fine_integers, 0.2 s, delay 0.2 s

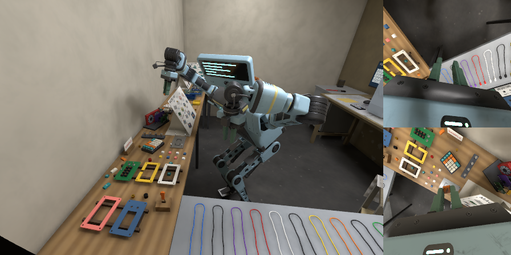R 584 -57 362, 26 5 -96, 20 -98 0, 17. L 432 382 252, -1 0 -100, -34 94 1, 26. Base. Camera 832 918 645, -34 -82 -46, -92 39 -1
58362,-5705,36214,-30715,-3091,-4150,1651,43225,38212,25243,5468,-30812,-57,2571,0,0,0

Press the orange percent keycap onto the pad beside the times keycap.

58491,-5615,36148,-30738,-3095,-4123,0,43340,38291,25164,5467,-30799,-31,2571,-1494,-1194,-127
